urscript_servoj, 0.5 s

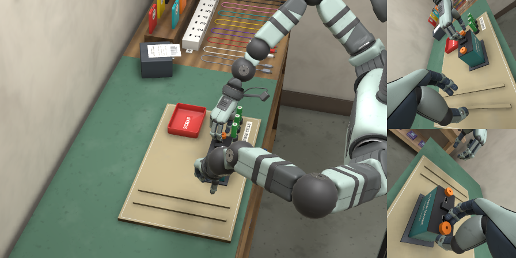R joints 136 18 28 111 1 -11 -59, 480 -47 963, 0 -1 -100, 45 89 0, 28, tips 12 19 104, 20 60 105, 6 59 105, -8 34 56. L joints 141 54 39 116 32 -18 -79, 471 197 1000, 0 0 -100, -57 82 0, 34, tips 13 -16 104, 20 -62 105, 5 -62 105, -8 -34 55. Torso joints 720. Base. Camera 265 1357 2236, 16 -73 -66, -97 -23 2
servoj([2.3764, 0.3101, 0.4896, 1.9396, 0.0092, -0.1919, -1.0367]) # right
rq_move(165) # right
set_thumb([0.012, 0.019, 0.104]) # right
set_index([0.020, 0.060, 0.105]) # right
set_middle([0.006, 0.059, 0.105]) # right
set_ring([-0.008, 0.034, 0.056]) # right
servoj([2.4566, 0.9399, 0.6730, 2.0171, 0.5665, -0.3213, -1.3764]) # left
rq_move(149) # left
set_thumb([0.013, -0.016, 0.104]) # left
set_index([0.020, -0.062, 0.105]) # left
set_middle([0.005, -0.062, 0.105]) # left
set_ring([-0.008, -0.034, 0.055]) # left
set_torso([0.720])
set_base([0.000, 0.000, 0.0000])

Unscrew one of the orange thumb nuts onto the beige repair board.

servoj([2.4879, -0.0046, 0.6545, 2.0924, 0.5835, 0.1694, 0.2353]) # right
rq_move(166) # right
set_thumb([0.012, 0.018, 0.104]) # right
set_middle([0.005, 0.059, 0.106]) # right
servoj([2.4552, 0.9386, 0.6733, 2.0154, 0.5658, -0.3217, -1.3766]) # left
set_thumb([0.013, -0.015, 0.104]) # left
set_index([0.020, -0.063, 0.105]) # left
set_ring([-0.009, -0.034, 0.056]) # left
